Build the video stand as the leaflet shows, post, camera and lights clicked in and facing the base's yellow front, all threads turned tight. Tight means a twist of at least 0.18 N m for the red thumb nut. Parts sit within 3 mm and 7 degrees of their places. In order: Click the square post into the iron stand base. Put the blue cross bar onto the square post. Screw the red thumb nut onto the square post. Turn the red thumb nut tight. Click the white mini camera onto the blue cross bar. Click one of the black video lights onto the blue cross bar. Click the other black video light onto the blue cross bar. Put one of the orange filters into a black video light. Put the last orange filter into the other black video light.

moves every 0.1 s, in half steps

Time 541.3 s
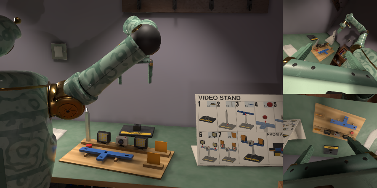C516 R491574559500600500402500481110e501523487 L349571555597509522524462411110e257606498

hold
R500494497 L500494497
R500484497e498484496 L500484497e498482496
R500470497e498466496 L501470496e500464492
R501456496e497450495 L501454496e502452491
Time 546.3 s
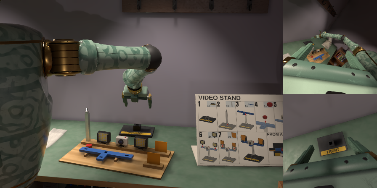C516 R492618623508580559599501484110e504544527 L349536556597510522524462411110e259567493

R495496506502494494500
hold
hold
hold
R501522499500500500460
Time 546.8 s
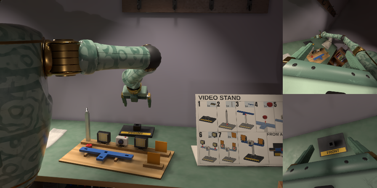C516 R492618624509580560599500486104e504543527 L349536555597510522524462411110e260567493

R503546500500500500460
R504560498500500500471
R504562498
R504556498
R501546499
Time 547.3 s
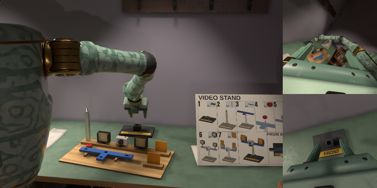C516 R492633624509580560599500486060e500550531 L349536555597510522524462411110e259567493

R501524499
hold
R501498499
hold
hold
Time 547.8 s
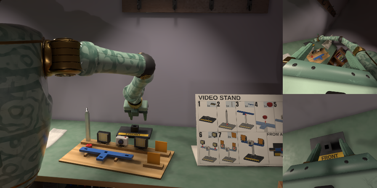C516 R493635623509580560599500486060e499551532 L349535555597510522524462411110e259567493

hold
hold
hold
R485494481500500500480
R466490459
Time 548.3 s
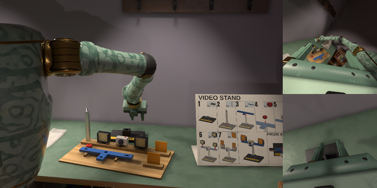C516 R491635622509580560599500486040e500551531 L349536556597510522524462411110e260567493

R451484441503502500500
R442480430
R433480419503504500500
R426478415503504500500
R423478412504502498500
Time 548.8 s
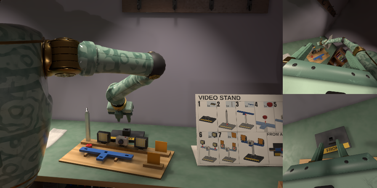C516 R474629601511578562599500483040e508549521 L349536555597509521523462411110e260567493

R420478413504502498500
R417484416504504498500
R413488420506506500500
R406492425506506500500e474528533
R405496429507508498500e459538546
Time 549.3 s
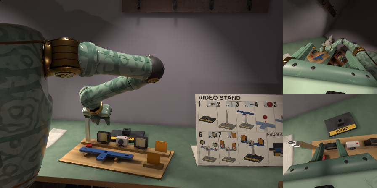C516 R452626580514574565598500479040e506552522 L349536555597510521524462411110e260567493

R404498439508508497500
R408498453508508497500
R426500490510508498500
R449500527510510498500
R473500546508508497500
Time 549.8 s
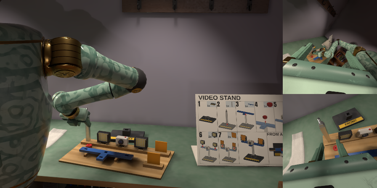C516 R433625577521568570596500471040e491565534 L349536556597510522524462411110e260567493

R490498545504504498500
R499496528503502500500
R501498511
hold
hold
R506510514
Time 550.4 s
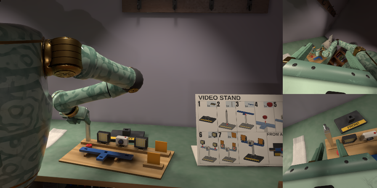C516 R433625582523567571595500469040e488565536 L349536555597510522524462411110e260567493

R513522530500498500500
R515528537
R513526536
R510520531
R507516522
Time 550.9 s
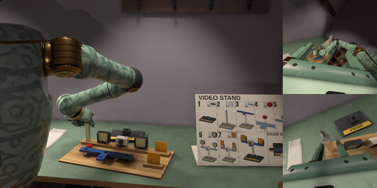C516 R436632591523567571595500470040e488565537 L349536556597510522524462411110e260567493

R503508511
R502502504
hold
hold
R499498499501500501460
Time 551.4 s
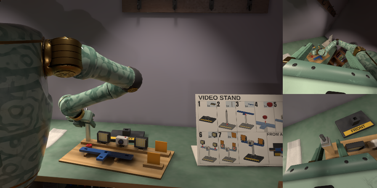C516 R436633593522567571595500470040e487565537 L349536555597510522524462411110e260567493

hold
R501500499500500500500
hold
hold
hold
R500474500e502484507
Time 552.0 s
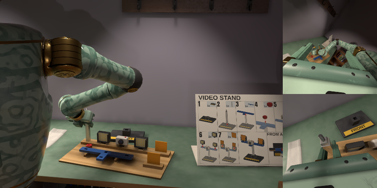C516 R436632592522567571595500470015e488565537 L349536555597509522524462411110e260567493

R501446501
R515422508500498500500
R535416515500496500500
R564424530500494500500
R587444540500490500500
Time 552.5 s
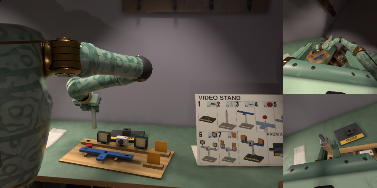C516 R446614597519567572596500474015e497554533 L349535555597509521523462411110e260567493

R602476548500488500500
R606504549500488500500
R603520546500488500500
R593526540500488500500
R580524534500490500500
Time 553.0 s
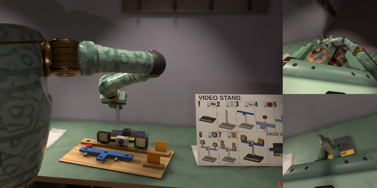C516 R471616609512567573599500484015e508548521 L349536556597510522524462411110e259567493

R567522527500492500500
R552518522500494500500
R539514516500494500500
R522508509
R509502502
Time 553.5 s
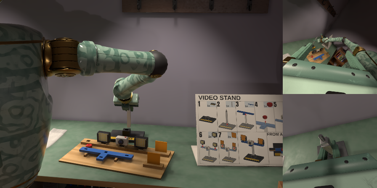C516 R482620614508567574599500489015e509547519 L349536556597510522524462411110e260567493

hold
hold
R488502505
R478504510500498500500
R481508510
R492510503
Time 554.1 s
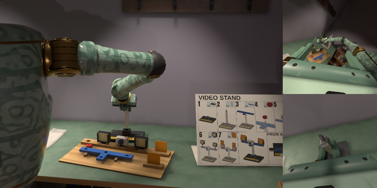C516 R479621615508567574599500490015e508548521 L349536556597510522524462411110e260567493

R497508500
hold
hold
hold
R500502497
R501506499
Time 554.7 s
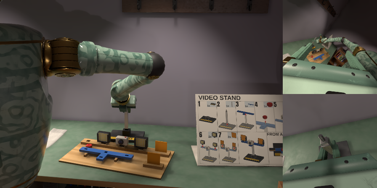C516 R478622615508567574599500490015e507549522 L349536556597510522524462411110e260567493

R500510500
R499510499
R499510499e496498507
R501510499
R501512499
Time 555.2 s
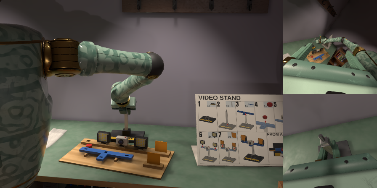C516 R478624615508567574599500490015e506549523 L349535555597509522524462411110e260567493

R500518500500500500500
R500516500
R499510499
R500508497
R500510497
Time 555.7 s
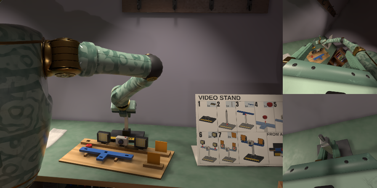C516 R478629615508567574599500490015e505551524 L349535555597510522524462411110e259567493

R500512500
R500512500
R500510497
R500510497
R499512499
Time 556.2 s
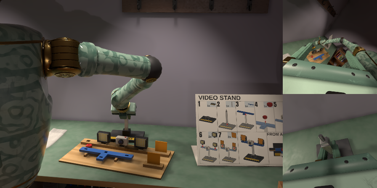C516 R478631615508566574599500490015e505553524 L349535555597509522524462411110e259567493

R500516500
R500522500
R500526500
R501502501500500500500
R500502500
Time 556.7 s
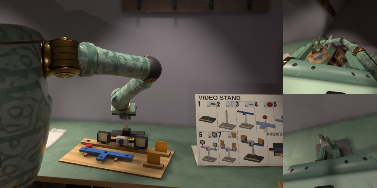C516 R479631615507566574599501490015e505553524 L349536555597509522524461411110e259568493

hold
hold
hold
hold
R497500500499500499500
R497498500
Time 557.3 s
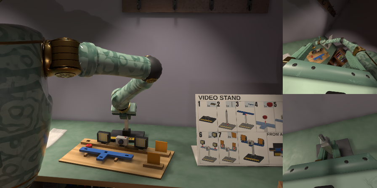C516 R479631615507566574599501490015e505553524 L349535555597510522524462411110e259567493

R497494500
hold
hold
hold
R497498500499500499521
R497500500
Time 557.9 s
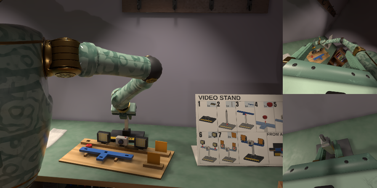C516 R478631616507566574599500490035e505553524 L349535555597510522524462411110e259567493

hold
R501500499
hold
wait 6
R501498499
hold
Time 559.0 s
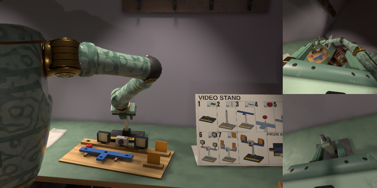C516 R478631615508567574599500490036e505553524 L349536555597509522524462411110e259567493

hold
hold
R497490473500500500512
R494480447
R491474420499504504500
R486474407496512507500
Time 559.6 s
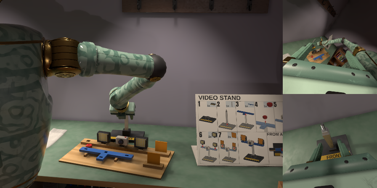C516 R477628606508567574599501489048e509550518 L349535555597509521523462411110e260567493

R481486416492526512500
R478500438488540519500
R475510453484548524500
R473512458483552525500
R472512459484552524500
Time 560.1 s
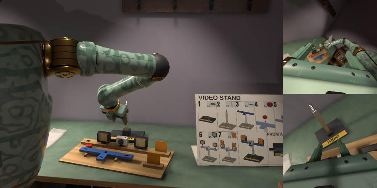C516 R472627590518575563591513460048e510550516 L349536556597509522524462411110e259567493

R473512458483550522500
R471512458483550522500
R471512458484552524500e483506525
R471512458484552524500e486502522
R471510458484550524500
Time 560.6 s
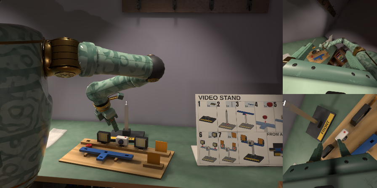C516 R465630580524588542559521422048e507552522 L349535556597510522524462411110e260567493

R469512456483550525500
R468512458484550524500
R469510459484550524500
R469510459484550524500
R468510461484548524500
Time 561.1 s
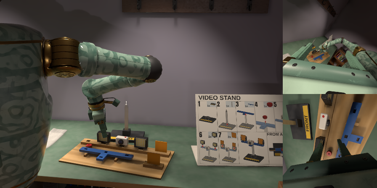C516 R456633568516597516510515402048e505553524 L349536556597509522524462411110e260567493

R469508462484544521500
R473506468486540519500
R476506473490534518500
R482504478491528513500
R485502481494522510500
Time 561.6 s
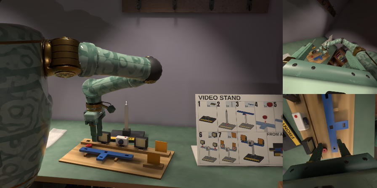C516 R450635560504600503476503403048e505553523 L349536555597509522524462411110e260567493

R491502489496512507500
hold
R501500499500500500500
hold
hold
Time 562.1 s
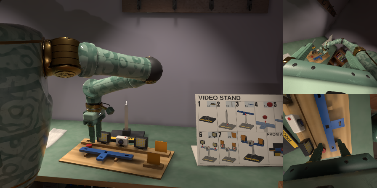C516 R449635559500600500469500405048e505554523 L349536555597509522524462411110e260567493

R505520497
R510544495500498503500
R511556494
R512552492
R511544494501498501500
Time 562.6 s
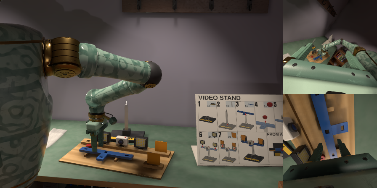C516 R451647557499600500470499405048e505557522 L349536556597510522524462411110e260567493

R510534495
R504518498
hold
R500498500
hold
R500498500500500500460
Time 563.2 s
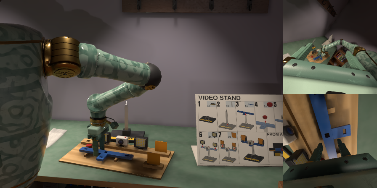C516 R452650557498600500471500404048e504559522 L349535555597510522524462411110e260567493

R500500500500500500460
R500500500500500500470
hold
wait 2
R500472500
R500444503
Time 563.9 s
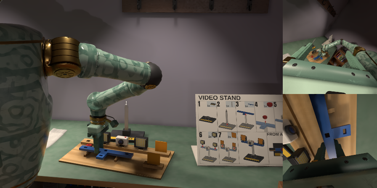C516 R452647557498600501471500404029e505558521 L349536556597510522524462411110e260567493

R507420519500498500500
R515412540500496500500
R525412568499492499500
R532416587499488499500e494468522
R534420594499486499500
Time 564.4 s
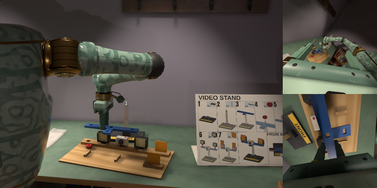C516 R458625573499600500478500403029e507549522 L349536556597509522524461411110e260567493

R535420596500488500500
R532424590500488500500
R530430583501488499500
R525440571501490499500
R522450560501492499500
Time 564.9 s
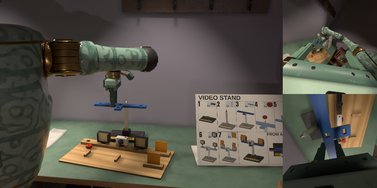C516 R466607594499600499488499401029e501545530 L349536556597510522524462411110e259567493

R518460546501494499500
R512470535501496499500
R507482519
hold
R501498499500500500500
